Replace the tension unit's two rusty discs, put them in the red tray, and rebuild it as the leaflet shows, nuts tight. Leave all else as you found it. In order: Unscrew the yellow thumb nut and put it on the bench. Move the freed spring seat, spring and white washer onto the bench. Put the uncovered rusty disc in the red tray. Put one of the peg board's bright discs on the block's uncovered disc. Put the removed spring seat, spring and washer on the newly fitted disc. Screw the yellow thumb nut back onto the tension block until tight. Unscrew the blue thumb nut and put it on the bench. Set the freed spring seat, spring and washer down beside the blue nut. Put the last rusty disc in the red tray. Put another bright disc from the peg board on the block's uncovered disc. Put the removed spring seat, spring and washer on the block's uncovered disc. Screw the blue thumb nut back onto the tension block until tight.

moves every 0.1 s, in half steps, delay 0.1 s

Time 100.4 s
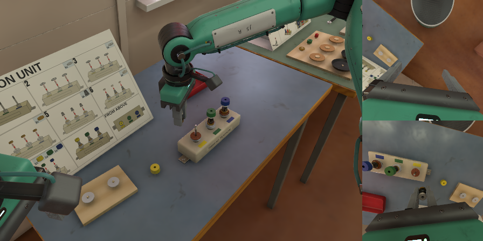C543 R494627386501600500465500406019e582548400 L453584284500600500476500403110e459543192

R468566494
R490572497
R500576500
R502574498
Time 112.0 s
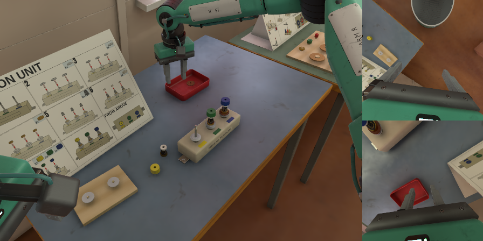C543 R490633436500600501410500456042e573551401 L453584284500600500476500403110e459543192

R459496405498478500500
R455496402500478500500
R455498402500480500500
R457498403498480500500
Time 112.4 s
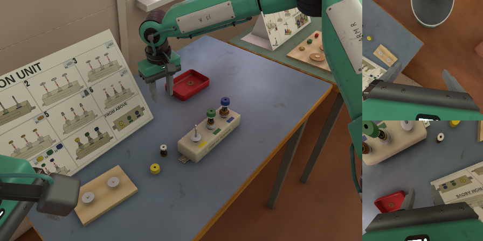C543 R482633418500600501417501444042e568547399 L453584284500600500476500403110e459543192

R457498403498478502500
R457498405498478502500
R459496405500478500500
R457496405500478500500
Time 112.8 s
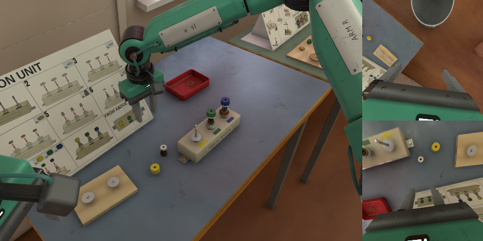C543 R471633395500600501429501429042e556541393 L453584284500600500476500403110e459543192

R457496403498478502500
R457498403498480502500
R457498405500480500500
R457498405500478500500
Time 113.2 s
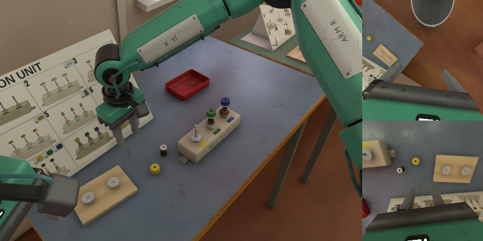C543 R462633377500600500440500420042e547538389 L453584284500600500476500403110e459543192

R462514413500480500500
R469538428500484502500
R481550453498490502500
R493548479
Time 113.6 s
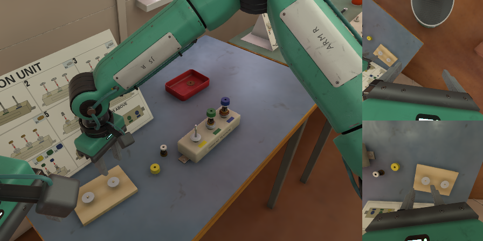C543 R454639360500600501452501412042e533537381 L453584284500600500476500403110e459543192

R498532494
R502514498
R502502498
hold
